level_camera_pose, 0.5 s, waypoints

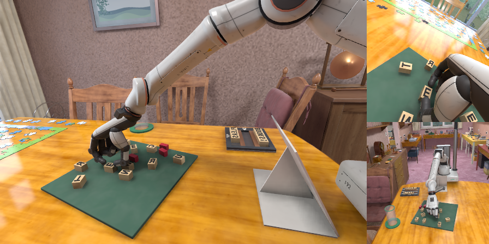R -268 350 531, -5 98 -17, -95 1 30, 18, tips 24 39 154, 24 94 156, 9 62 105, -14 57 93, -31 56 84. Base. Camera 376, -1 35 94, 100 4 0
R433588383495598483405501530018t500500500i500500500m500500500r500500500l500500500 B500500500

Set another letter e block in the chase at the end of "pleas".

R433586383496598483405501530000t501510497i502489497m500500495r500500496l501501496
